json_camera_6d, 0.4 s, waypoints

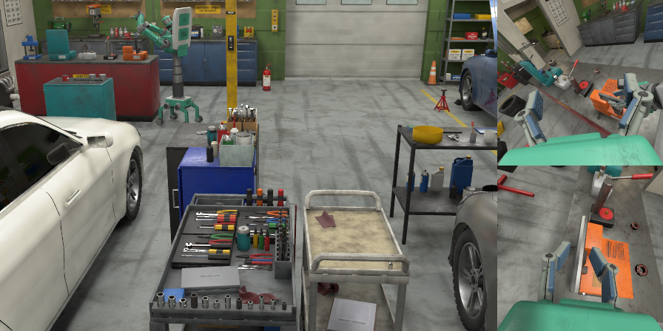R -1619 -1884 7921, -78 57 25, 5 -34 94, 34. L -1605 -2064 7729, -63 0 78, 78 -2 63, 116. Base. Camera 1643, 0 -94 -33
{"right": {"position": [-1.619, -1.884, 7.921], "rotation": [-0.619, -0.750, -0.234, 0.054, -0.338, 0.940], "gripper": 0.034}, "left": {"position": [-1.605, -2.064, 7.729], "rotation": [-0.020, -1.000, -0.015, 0.780, -0.025, 0.626], "gripper": 0.116}, "base": [0.000, 0.000, 0.000]}

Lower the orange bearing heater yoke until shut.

{"right": {"position": [-1.619, -1.884, 7.920], "rotation": [-0.617, -0.751, -0.234, 0.054, -0.337, 0.940], "gripper": 0.003}, "left": {"position": [-1.605, -2.064, 7.729], "rotation": [-0.020, -1.000, -0.013, 0.780, -0.024, 0.626], "gripper": 0.116}, "base": [0.000, 0.000, 0.000]}
